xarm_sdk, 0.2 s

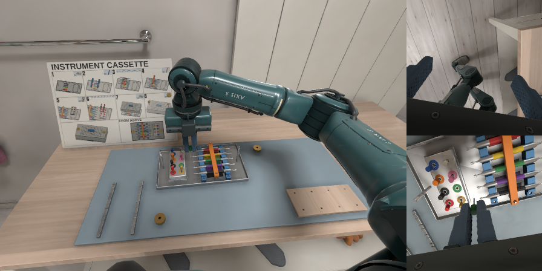R 483 -131 940, 1 0 -100, -28 -96 0, 9. L 287 423 982, 0 1 -100, 79 -62 0, 110. Base. Camera 109 -30 1311, 71 -27 -65, -35 -94 0
right.set_servo_cartesian([482.9, -131.2, 939.8, 179.8, -0.4, -16.3])
right.set_gripper_position(67)
left.set_servo_cartesian([287.2, 423.0, 982.0, -179.8, -0.6, 51.8])
left.set_gripper_position(850)
base.move(0.0, 0.0, 0.0)

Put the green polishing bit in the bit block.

right.set_servo_cartesian([497.7, -105.8, 926.8, 179.8, -0.9, -14.3])
right.set_gripper_position(0)
left.set_servo_cartesian([287.0, 422.9, 981.8, -179.9, -0.6, 51.8])
base.move(0.0, 0.1, 0.0)
